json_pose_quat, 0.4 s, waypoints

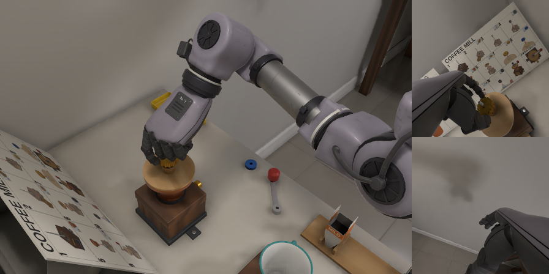R 487 -386 1170, 0 0 -100, 100 0 0, 96, tips 15 -12 123, 26 105 124, 5 106 125, -16 106 122, -40 102 103. L 344 426 949, 0 0 -100, 19 -98 0, 21, tips 15 -22 124, 23 -71 125, 5 -45 62, -12 -43 56, -28 -40 51. Base. Camera -80 621 1455, 60 -38 -70, -52 -85 2
{"right": {"position": [0.487, -0.386, 1.170], "rotation": [0.000, -0.707, -0.707, 0.000], "gripper": 0.096, "thumb": [0.015, -0.012, 0.123], "index": [0.026, 0.105, 0.124], "middle": [0.005, 0.106, 0.125], "ring": [-0.016, 0.106, 0.122], "little": [-0.040, 0.102, 0.103]}, "left": {"position": [0.344, 0.426, 0.949], "rotation": [0.000, -0.995, -0.095, -0.001], "gripper": 0.021, "thumb": [0.015, -0.022, 0.124], "index": [0.023, -0.071, 0.125], "middle": [0.005, -0.045, 0.062], "ring": [-0.012, -0.043, 0.056], "little": [-0.028, -0.040, 0.051]}, "base": [0.000, 0.000, 0.000]}

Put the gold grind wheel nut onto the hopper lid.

{"left": {"position": [0.344, 0.426, 0.942], "rotation": [0.000, -0.995, -0.095, -0.002], "gripper": 0.006, "thumb": [0.017, -0.033, 0.122], "index": [0.022, -0.060, 0.123], "little": [-0.028, -0.041, 0.051]}}
